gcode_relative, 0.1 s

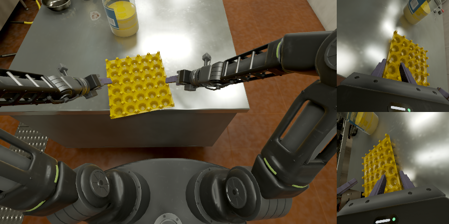R 516 -29 83, 45 55 -71, 18 -83 -53, 46. L 505 272 87, 64 -20 -75, 19 -90 40, 46. Camera 35 -1 716, 46 -1 -89, -1 -100 0

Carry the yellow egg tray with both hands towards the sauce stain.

T1 G91 G1 X1.6 Y4.1 Z-10.0
T2 G91 G1 X3.3 Y-1.0 Z-10.2
